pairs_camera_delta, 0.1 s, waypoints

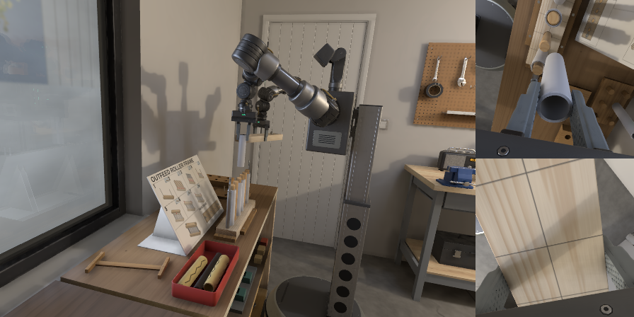R 146 -133 1841, -6 97 21, -67 -20 71, 85. L 23 -96 1290, -7 97 22, -98 -10 15, 32. Camera 545, 6 -98 -21

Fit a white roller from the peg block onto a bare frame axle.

R: position x=+1 y=-3 z=-1 rotation rx=+0.1 ry=-0.2 rz=+0.0 grip=-10 | L: position x=+18 y=+7 z=-19 rotation rx=-0.7 ry=+3.9 rz=+0.4 grip=-9
